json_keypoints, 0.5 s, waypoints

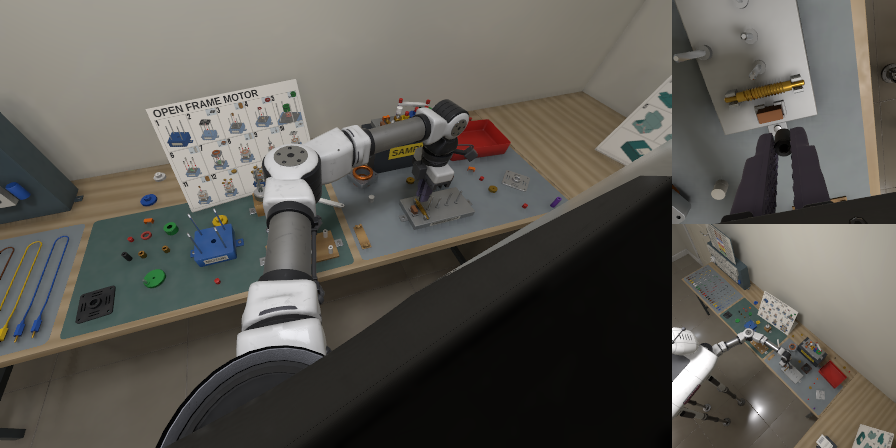R 577 -511 109, -2 0 -100, -97 24 2, 12. Base. Head -30 52. Camera 235 -38 665, 53 -31 -79, -50 -86 0
{"arm": {"points": [579.1, -511.9, 229.0, 592.6, -515.2, 108.8, 561.6, -507.6, 109.3]}, "base": [0.0, 0.0, 0.000], "head": [-0.528, 0.909]}

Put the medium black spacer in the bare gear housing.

{"arm": {"points": [563.3, -620.3, 232.4, 571.9, -623.1, 112.3, 552.4, -618.3, 112.4]}}
